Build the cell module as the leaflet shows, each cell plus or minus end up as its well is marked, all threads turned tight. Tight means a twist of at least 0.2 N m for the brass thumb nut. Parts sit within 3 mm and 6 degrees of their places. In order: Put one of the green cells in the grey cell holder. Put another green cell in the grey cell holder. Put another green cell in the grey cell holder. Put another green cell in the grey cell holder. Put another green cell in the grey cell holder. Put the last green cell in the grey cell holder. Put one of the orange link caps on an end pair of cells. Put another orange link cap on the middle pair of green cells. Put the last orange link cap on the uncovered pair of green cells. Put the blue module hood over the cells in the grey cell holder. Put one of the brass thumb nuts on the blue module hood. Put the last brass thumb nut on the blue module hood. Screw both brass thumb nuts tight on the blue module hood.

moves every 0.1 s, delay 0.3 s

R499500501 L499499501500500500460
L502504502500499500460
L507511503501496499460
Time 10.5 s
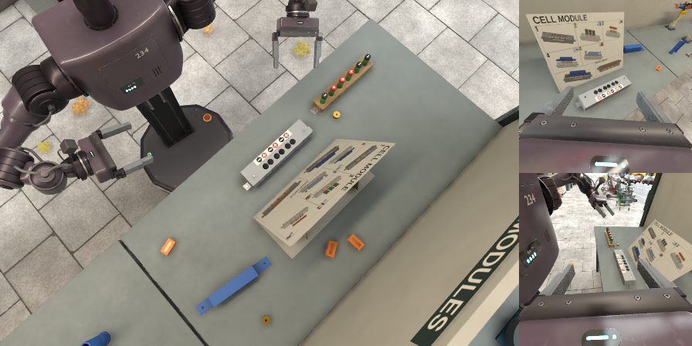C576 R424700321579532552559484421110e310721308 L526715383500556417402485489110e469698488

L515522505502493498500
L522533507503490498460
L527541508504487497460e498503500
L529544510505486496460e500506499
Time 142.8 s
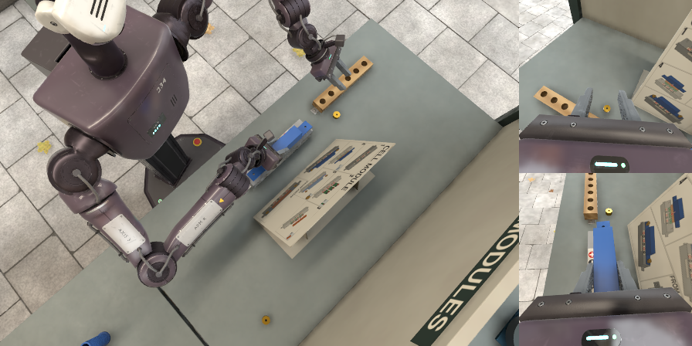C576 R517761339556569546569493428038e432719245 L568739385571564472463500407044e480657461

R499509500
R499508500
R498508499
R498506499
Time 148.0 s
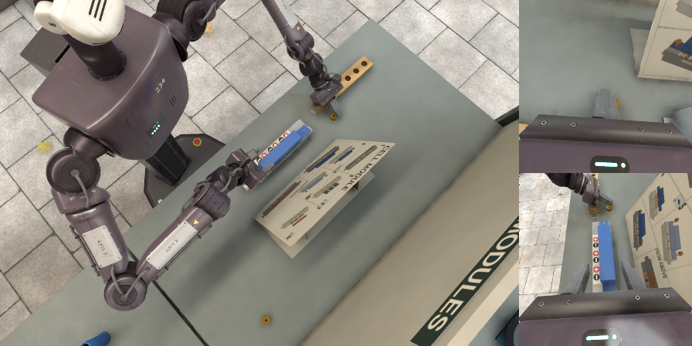C576 R503750325552569550569500427056e419712233 L573785377554561442427500431000e492692455

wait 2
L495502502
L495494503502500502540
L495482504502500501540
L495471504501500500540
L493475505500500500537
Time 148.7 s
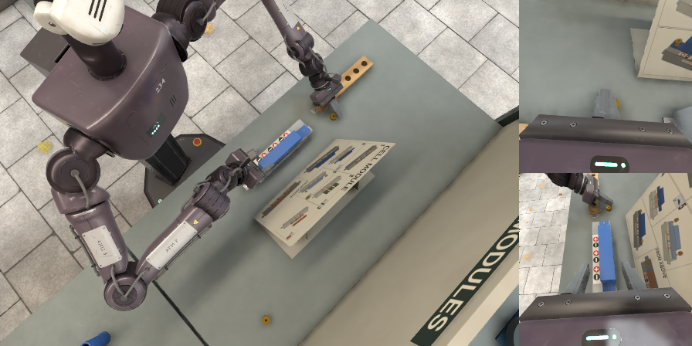C576 R503750325552569550569500427056e419712233 L573785377554562443427500431000e492692455

L493484504
L495493502
hold
hold
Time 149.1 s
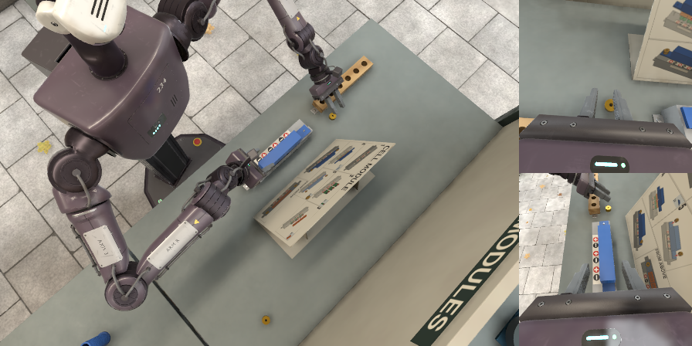C576 R503750325552569550569500427056e419712233 L571776379554563444427500431034e491683457

hold
L495498499
L492498498
L491499498
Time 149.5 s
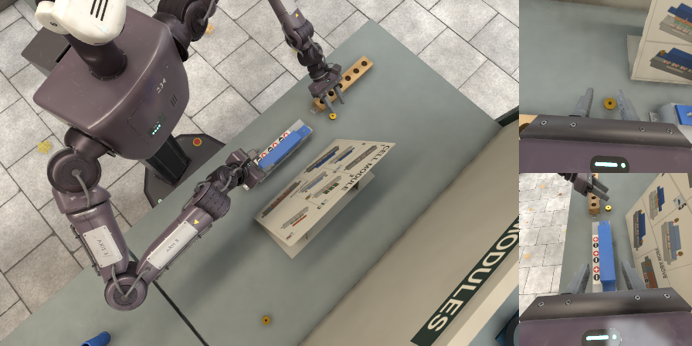C576 R503750325552569550569500427056e419712233 L570775380553563443427500431042e490681458

L491499498
L494499498
hold
hold
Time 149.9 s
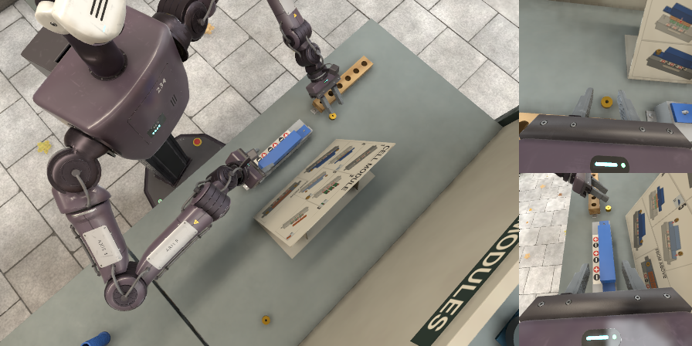C576 R503750325552569550569500427056e419712233 L568774379553563443427500431042e490679458

L501513497
L503526494
L503527494
L502521496
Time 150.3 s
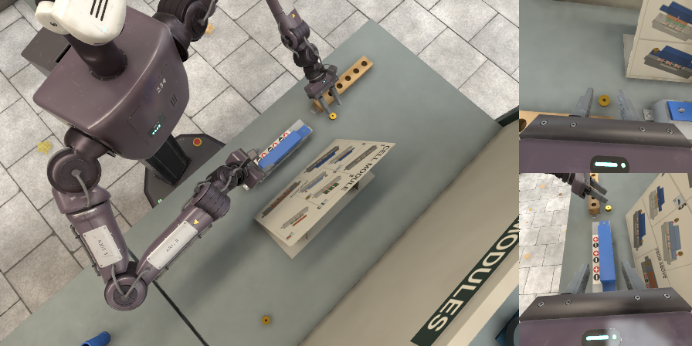C576 R503750325552569550569500427056e419712233 L567774379553563443427500431042e490679458

L501512498501500500500
L500505499
L499501499
hold
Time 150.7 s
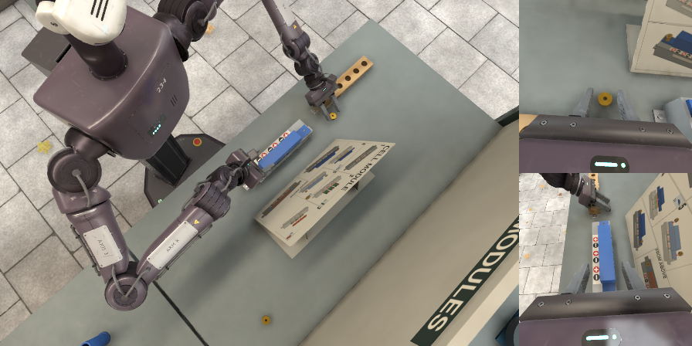C576 R503750325552569550569500427056e419712233 L568784377553563443427500431042e491690456

L499499500500500500460
L499499500500500500460
L499499500500500500460
hold
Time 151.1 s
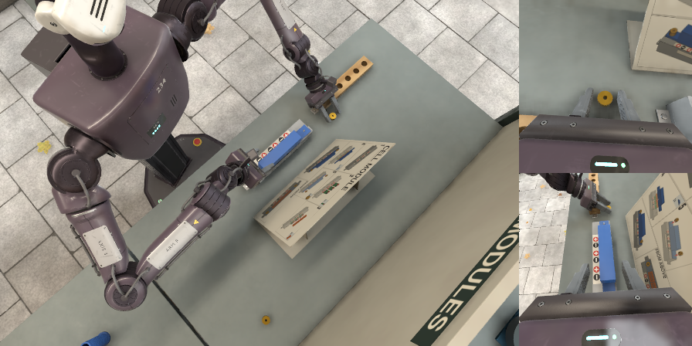C576 R503750325552569550569500427056e419712233 L569787376553563444427500431042e492691455

L499499500500500500474
hold
hold
hold
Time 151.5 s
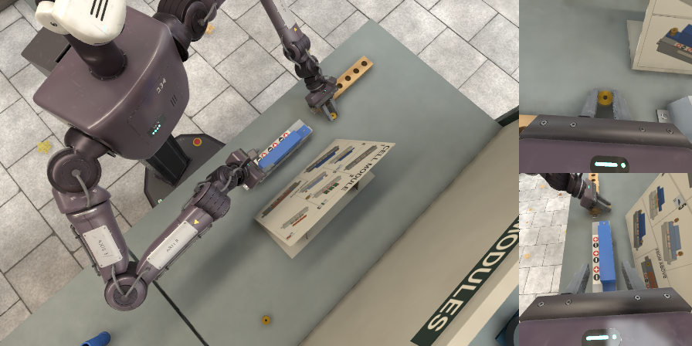C576 R503750325552569550569500427056e419712233 L569787376553563444427500432024e492691455

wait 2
L499493499
L498486499
L495476498
L491469495
L484468489
L475472483
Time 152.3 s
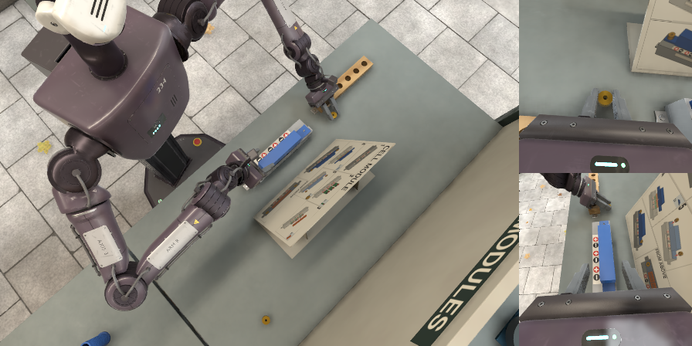C576 R503750325552569550569500427056e419712233 L569784376553563444427500431024e492689456

L467477479
L462482476
L461485475
L463488476
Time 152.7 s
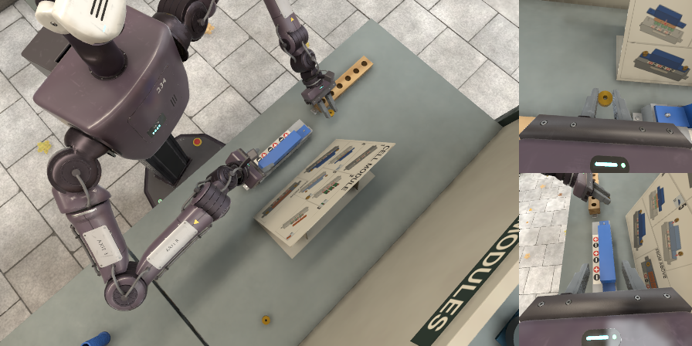C576 R503750325552569550569500427056e419712233 L562772372553563444427500431024e490679458

L470493481
L478498486
L488502492
L494505497
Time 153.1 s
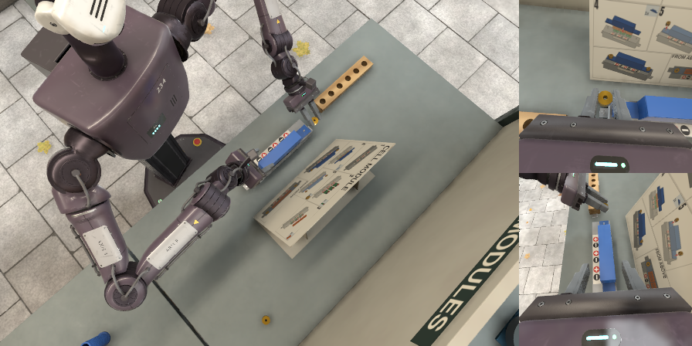C576 R503750325552569550569500427056e419712233 L546765361553563444427500431024e489675459

L497508499
L498508500
L499504500
hold
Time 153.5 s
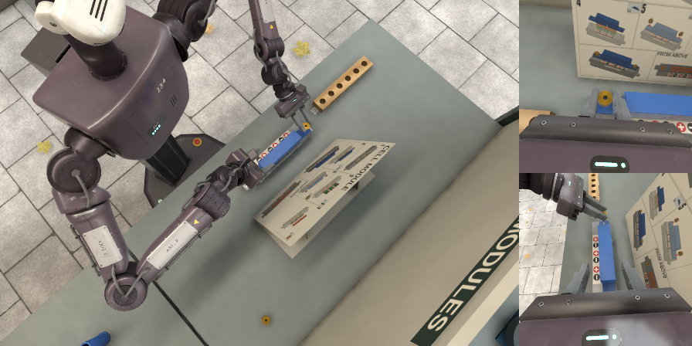C576 R503750325552569550569500427056e419712233 L540766357553563444427500431024e489678458

hold
L499503499
L499508499
L499508500
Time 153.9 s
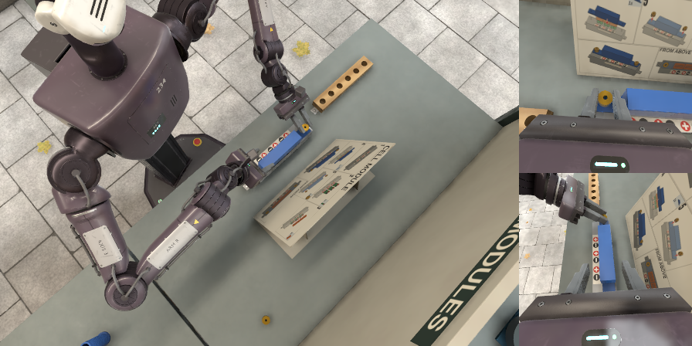C576 R503750325552569550569500427056e419712233 L540768357553563444427500432024e490680458

L499506500
L498505500
L498504500
hold
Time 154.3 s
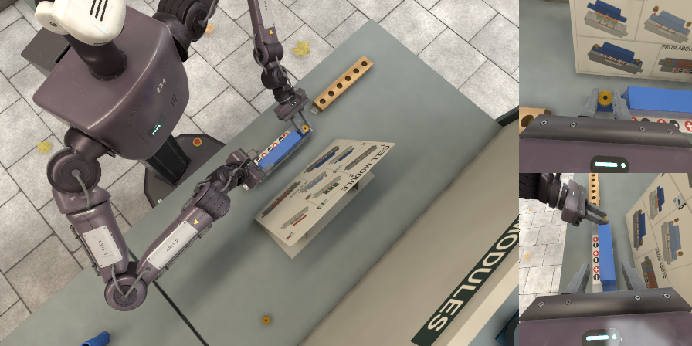C576 R503750325552569550569500427056e419712233 L540771357553563444427500432024e490683458

hold
L498501500500500500510
L498501500500500499509
hold
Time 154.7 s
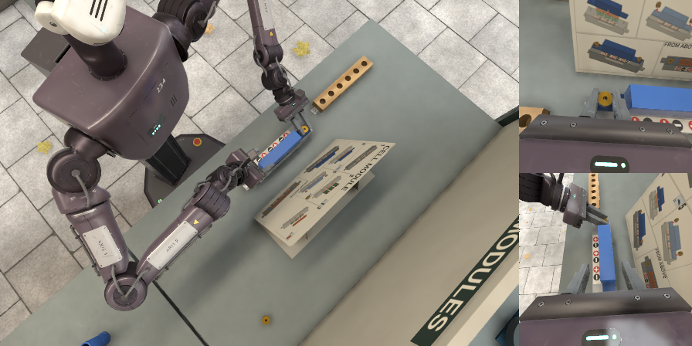C576 R503750325552569550569500427056e419712233 L540773357553563444427500431023e490684458

L498501500500500500500
hold
hold
R496500495500501499486 L498495499
R492501488500504499500 L498489499
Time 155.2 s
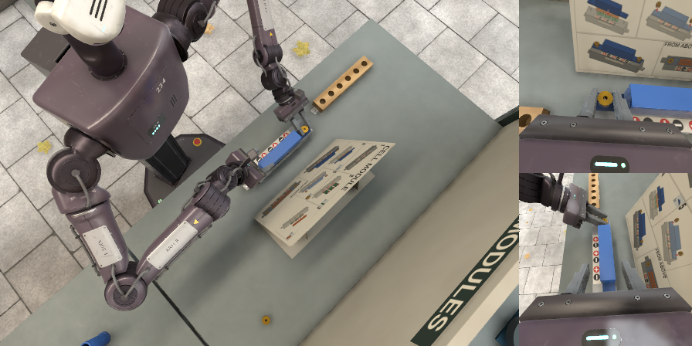C576 R503750325552569550569500427056e419712233 L540773357553563444427500431032e490684458

R487503477500508499500 L499481499501500500500
R482505465500512499500 L501473499502500501500
R477507456500514499500 L505474495504500504500
R475508452500516498500 L509483491507500507500
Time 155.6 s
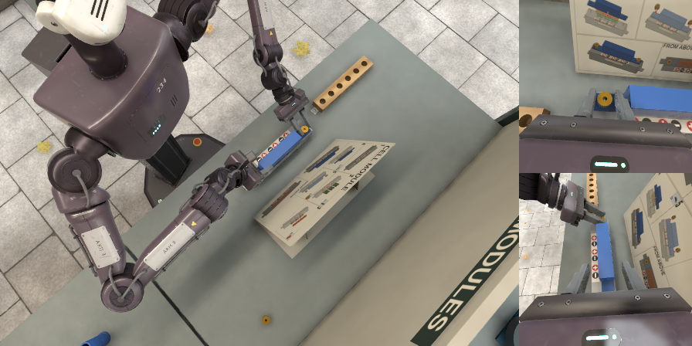C576 R502750323554569548567500425056e415711232 L540771357553563443427500431032e490683458

R475509451500517498500 L514493488510500509500
R475509452500516499500 L518502487512500511500
R475509451500516499500 L519506484513500512500e529549466
R475509451500516498500 L517508479514500512500e535547452
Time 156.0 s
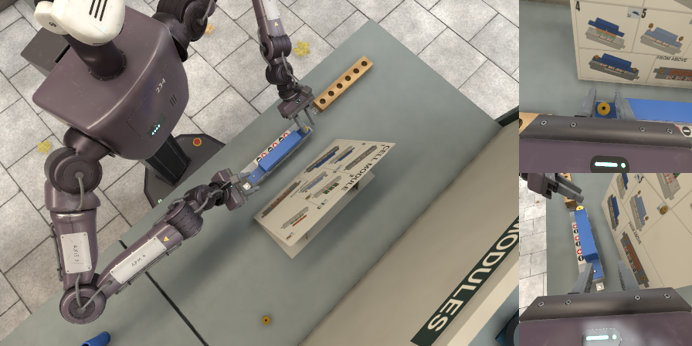C576 R493753304564568535549499413042e393705226 L542762355549569448427500431032e490679458

R474509451500517498500 L511506480514500512500
R473508450500517498500 L501503489514501513500
R477508453500516498500 L492499501514501512500e525501462
R485507458499515498500 L485495513513500511500e519487479
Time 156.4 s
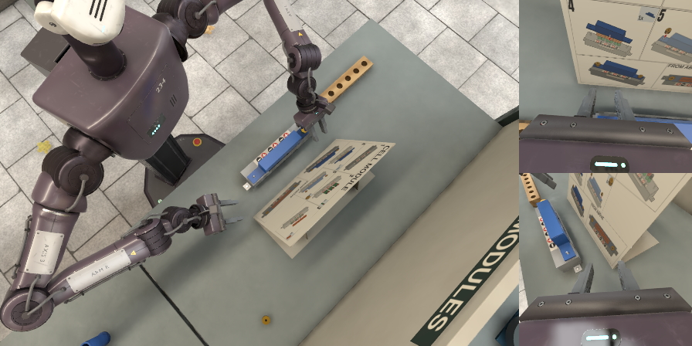C576 R482758282572567518526498403042e371690226 L551763347536585462428500431032e502698444

R492507462499514499500 L481494521512500510500e515473492
R503508461500515499500 L479494524511500510500e514459497
R514508458500517498500 L479494525511500510500e513454495
R522509456500518498500 L483498522510500509500e509465494
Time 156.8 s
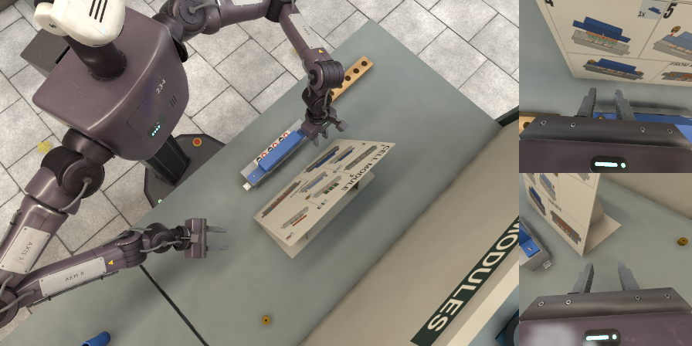C576 R473761261576565500502498400042e362677228 L549763346519596480427500431032e513700429

R526509455500518499500 L487504517508500507500e506482492
R527509455499518499500 L491513510505500505500e504493493
R526509456499519499500 L495520505e503497494
R526508456500519498500 L498522502e503497494
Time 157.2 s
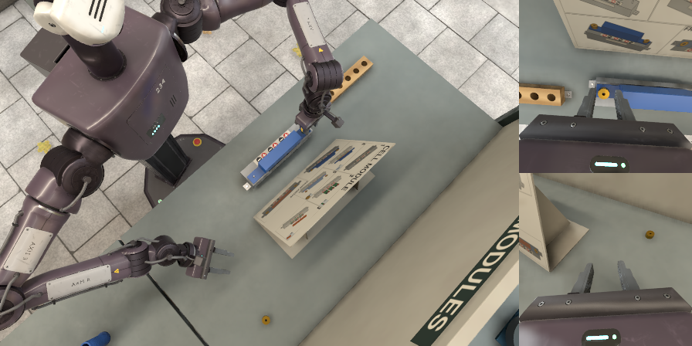C576 R478766242575563481477498403042e365682227 L541761356505600496427500431032e517683428

R526509455500519498500 L499521501e503497494
R525509457500518499500 L499515500
R523507460499517499500 L499509500500499500500
R517506469499513499500 L499505501500482500500
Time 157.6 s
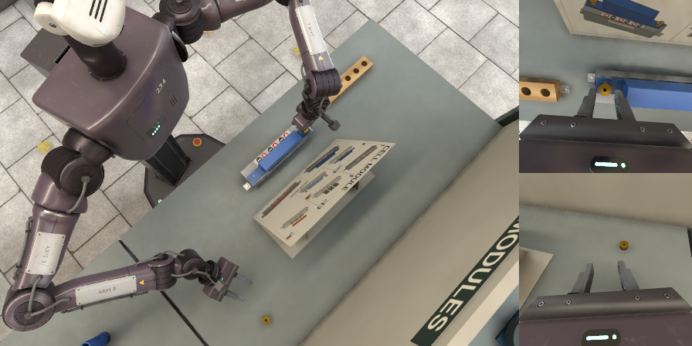C576 R491770222568561460450499413042e375695226 L538769358500600500427500431032e519680426

R511503480500509499500 L499501501500462500500
R505501490 L499499501500452500500
L499499501500449499500
L499499501500449499500e501499498
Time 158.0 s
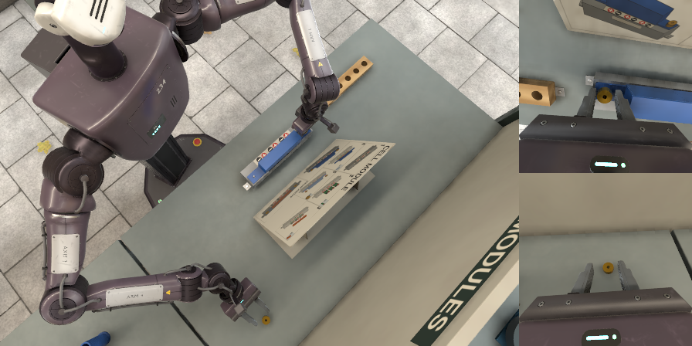C576 R502774204557560444430500428042e386706227 L539775358500600500436500423032e519681425

L499499501500449500500e502494497
L499499500500449500500
L499500500500449500500
L499500500500449500500e501503497
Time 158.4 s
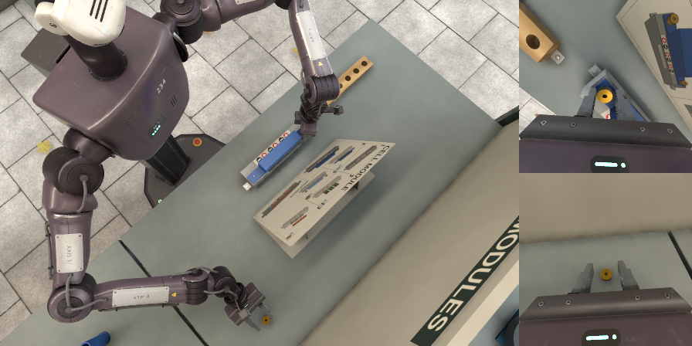C576 R503774202555560442427500431042e389707228 L538775358500600500506500400032e519683425

L499499501500449500500e502497496
R499499501500501500500 L499499501500449500500
L499499501500450500500e501502497
L499500501500450500500
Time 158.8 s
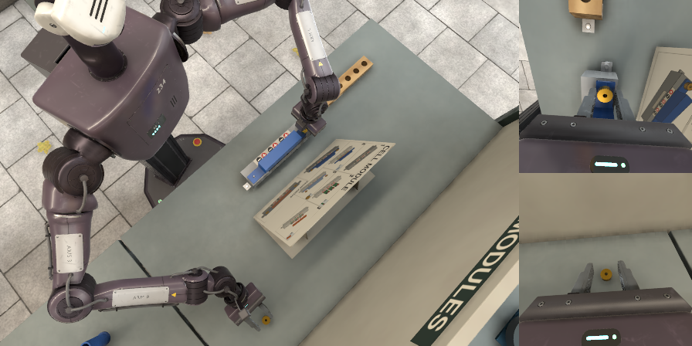C576 R503775202555560442428500431042e389707228 L538775358500600500568500427032e519683425

R499499500 L500499500500449499500e501497499
L499499501500449500500
L499499500500449500500e501500498
L499500501500449500500
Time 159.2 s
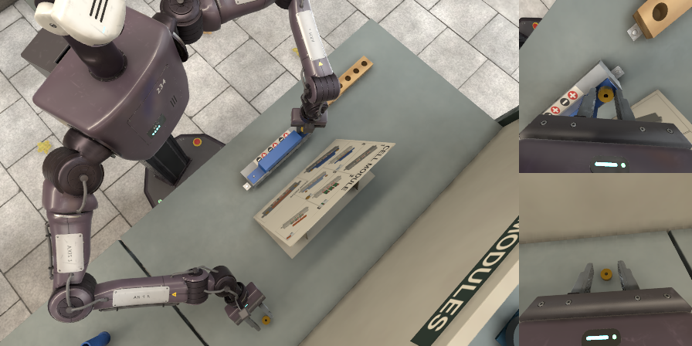C576 R503775202555560442427500432042e389708228 L538774358500600500600500506032e519683425

L500499500500449500500
L499500501500449500500
L499500501500451500500
L499499501500467500500e500501500
